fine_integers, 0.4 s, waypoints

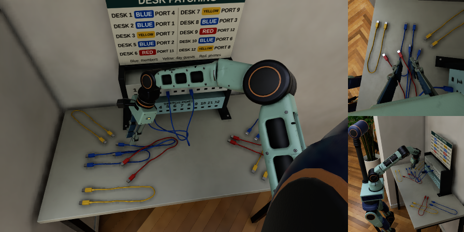R 464 415 128, -17 36 -92, 87 50 3, 27. Base. Camera -2 252 820, 64 -1 -77, 1 -100 2
46364,41495,12770,-13869,-24121,-3302,2695,0,0,0

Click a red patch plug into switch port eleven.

43169,44731,8149,-8318,-26054,-1908,2695,-10,-3,1
